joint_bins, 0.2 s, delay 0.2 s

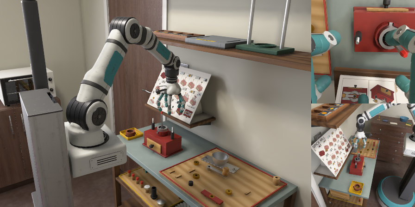R joints -26 33 90 0 56 -22, 590 259 271, 1 0 -100, 67 74 1, 101, tips 0 -59 146, 55 -18 147, 34 47 147, -34 47 147, -56 -18 147. Torso joints 811. Camera -193 -948 818, 46 82 -34, 87 -49 0

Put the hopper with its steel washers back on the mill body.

144 127 130 128 128 110 168 128 128 128 128 128 128 128 128 128 128 128 128 128 128 128 128
